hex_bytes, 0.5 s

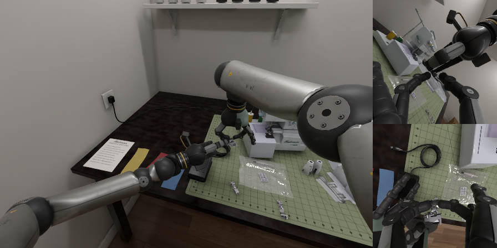R 173 418 534, 7 99 14, 100 -7 2, 11, tips 0 -16 130, 23 79 145, 0 13 131, -23 77 145. L 135 416 505, 91 -18 38, 13 -74 -66, 15, tips 0 17 145, 23 -102 130, 0 -16 146, -23 -101 131. Camera 594, 0 55 84, 100 0 0

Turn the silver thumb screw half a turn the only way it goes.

80A8188337F77F7837FFF8007D981780080080080083482580080080091C7EB429800800800E04800800800800800800800800800800800800
